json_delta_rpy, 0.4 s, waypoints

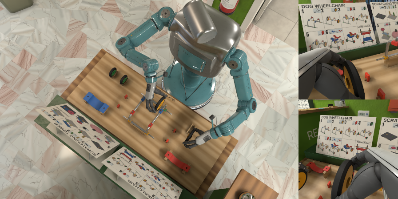R 547 29 266, 0 66 -75, 100 0 0, 95, tips 15 -10 124, 21 100 125, 4 101 126. L 567 270 132, 10 -63 -77, -99 1 -13, 94, tips 15 8 124, 21 -101 125, 4 -101 125. Base. Camera 989 269 1808, -26 -18 -95, -59 81 1

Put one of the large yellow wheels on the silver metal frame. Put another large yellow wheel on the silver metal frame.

{"right": {"position": {"x": 50.8, "y": -154.1, "z": -20.2}, "rotation": {"roll": 0.0, "pitch": 0.1, "yaw": 0.0}, "grip": 0.83, "thumb": {"thumb_x": 0.3, "thumb_y": 32.3, "thumb_z": 4.0}, "index": {"index_x": -0.8, "index_y": -22.3, "index_z": 2.2}, "middle": {"middle_x": 0.1, "middle_y": -11.7, "middle_z": 0.1}}, "left": {"position": {"x": 67.0, "y": -65.4, "z": -5.7}, "rotation": {"roll": 0.0, "pitch": -0.1, "yaw": 0.1}, "grip": 0.82, "thumb": {"thumb_x": 0.1, "thumb_y": -27.2, "thumb_z": 2.8}, "index": {"index_x": -0.9, "index_y": 19.3, "index_z": 2.4}, "middle": {"middle_x": 0.3, "middle_y": 10.7, "middle_z": 0.3}}}
